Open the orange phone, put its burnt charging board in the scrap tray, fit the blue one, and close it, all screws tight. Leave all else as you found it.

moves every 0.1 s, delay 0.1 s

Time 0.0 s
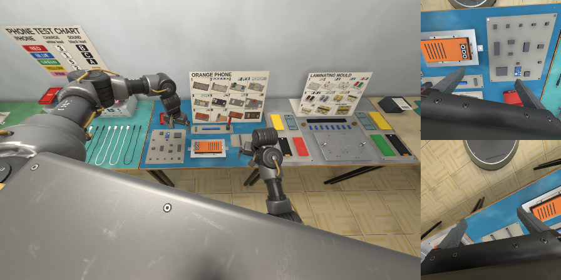C559 R551671320500600500403500525110e561640247 L455672368500600500403500525110e409577339

hold
B500500504
B500500513
B501500526
L498500500 B501500540
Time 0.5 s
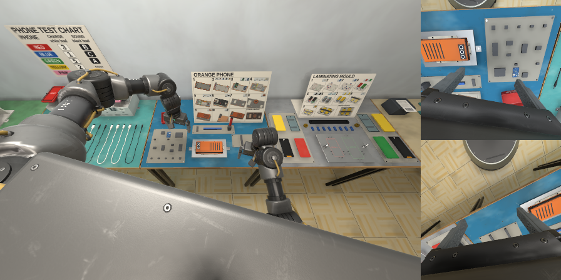C559 R550671320500600500403500525110e560640246 L455672368500600500403500526110e409577340

B501500551
R498500500 B502500561
R498499500 L498500499 B502500568
B502500573
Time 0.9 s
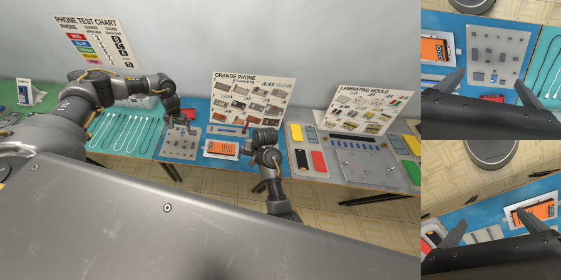C559 R550671320500600500403500525110e561640245 L455672368500600500403500525110e412577341

B502500577
B502500579
B502500575
B502500571
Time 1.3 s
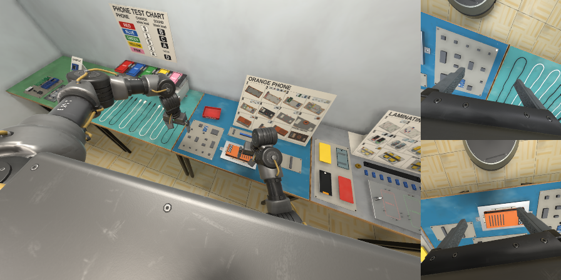C559 R550671320500600500403500525110e561640245 L454672368500600500403500525110e412577341

B502500564
B502500557
B501500546
B501500534
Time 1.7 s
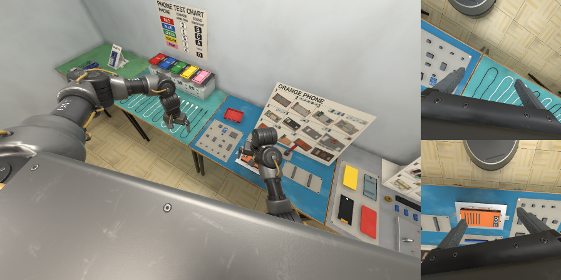C559 R550670320500600500403500525110e561640246 L454672368500600500403500525110e411577340

R501500499 L502499500 B501500521
hold
L503500500
R502500500 L502500500
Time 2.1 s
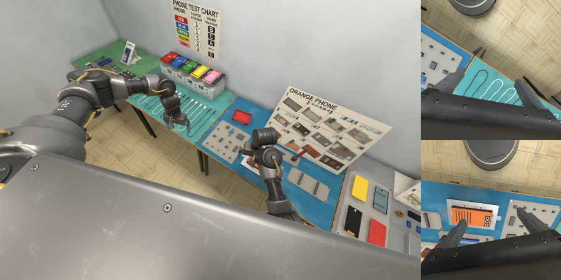C559 R551670320500600500403500525110e561640247 L455672368500600500403500526110e409577339

hold
hold
hold
R504503501500508500480
